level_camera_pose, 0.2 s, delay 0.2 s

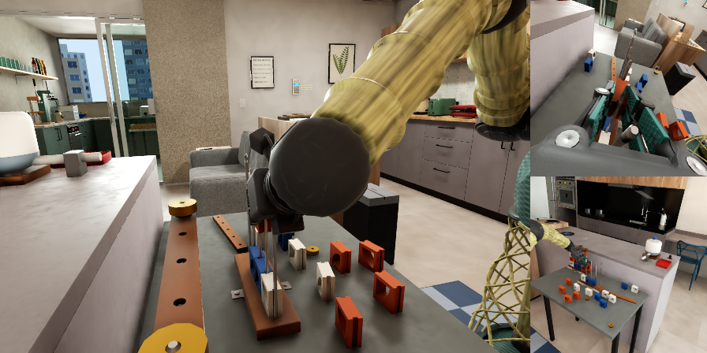R -6 164 453, -22 47 86, 97 1 25, 22. Base. Camera 350, -1 24 97, 100 3 0
R498541363478547586597501525022 B500500500

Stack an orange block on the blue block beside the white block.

R498558363477547585597501525013
